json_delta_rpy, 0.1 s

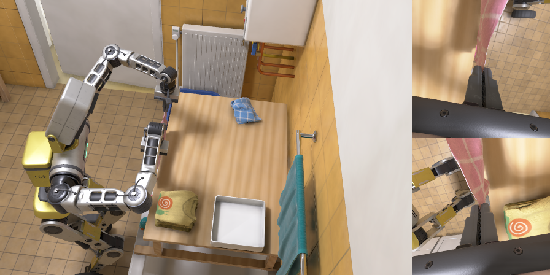R 381 14 1017, -8 6 -99, 98 -17 -9, 2. L 433 303 1016, -10 -4 -99, -98 19 9, 2. Base. Camera 472 -1044 2484, 8 62 -78, 100 -7 4

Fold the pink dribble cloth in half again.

{}
